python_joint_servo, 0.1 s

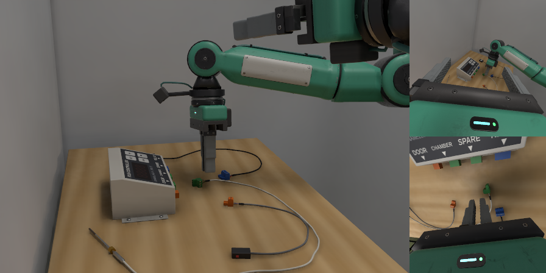R joints 14 -9 19 88 -1 -100 -19, 542 -264 899, 2 20 -98, 4 -98 -20, 10. L joints 5 2 -2 116 70 -75 126, 532 54 1189, 36 -91 -18, -93 -37 0, 110. Torso joints 892. Camera 742 556 1225, -22 -93 -30, -97 23 1
right.servo_j([0.244, -0.160, 0.333, 1.530, -0.025, -1.753, -0.330])
right.gripper.move(0.010)
left.servo_j([0.090, 0.031, -0.037, 2.019, 1.224, -1.305, 2.198])
left.gripper.move(0.110)
torso.move(0.892)

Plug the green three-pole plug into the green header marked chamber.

right.servo_j([0.213, -0.160, 0.265, 1.568, -0.112, -1.727, -0.304])
right.gripper.move(0.019)
